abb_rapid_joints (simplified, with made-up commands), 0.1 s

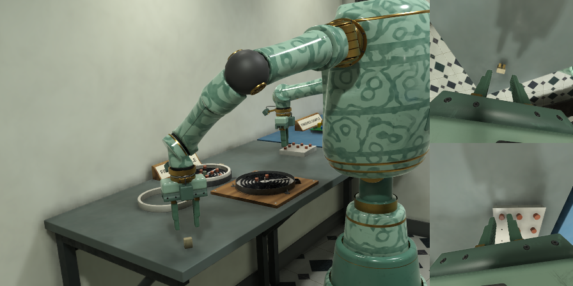R joints 43 49 -48 70 90 -95 33, 474 -429 49, -2 0 -100, 13 -99 0, 24. L joints 83 76 -118 93 100 -60 -9, 363 490 67, 1 0 -100, -71 -70 -1, 40. Torso joints 409. Base. Camera -312 1421 551, 51 -83 -23, -86 -51 -7
T_ROB_R: MoveAbsJ [42.5,48.9,-48.2,70.2,89.7,-95.2,33.4], v10, fine, tool0;
T_ROB_R: g_MoveTo 24.2;
T_ROB_L: MoveAbsJ [83.1,76.1,-118.1,93.3,99.7,-60.0,-9.1], v10, fine, tool0;
T_ROB_L: g_MoveTo 40.3;
Set_torso [408.9];
Set_base [0.0,0.0,0.0];

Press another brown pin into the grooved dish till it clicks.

T_ROB_R: MoveAbsJ [41.8,47.8,-48.3,68.2,88.1,-93.0,31.6], v100, fine, tool0;
